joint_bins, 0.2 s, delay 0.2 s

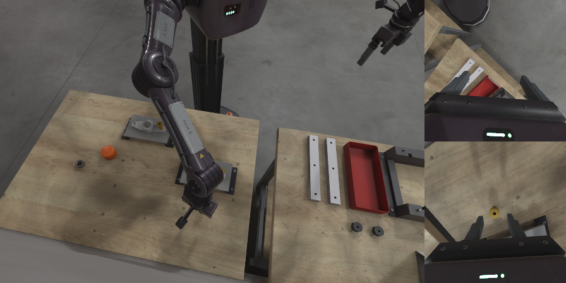R joints 85 34 -125 44 -58 23 -13, 595 -404 84, 0 0 -100, -86 -51 0, 50. L joints -28 133 21 102 -67 33 128, 471 373 350, 0 0 -100, 0 100 0, 110. Torso joints 879. Base. Camera 744 -451 896, -40 23 -89, 48 87 1

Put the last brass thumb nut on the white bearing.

123 124 128 121 131 130 128 115 128 128 128 128 128 128 128 255 128 128 128 128
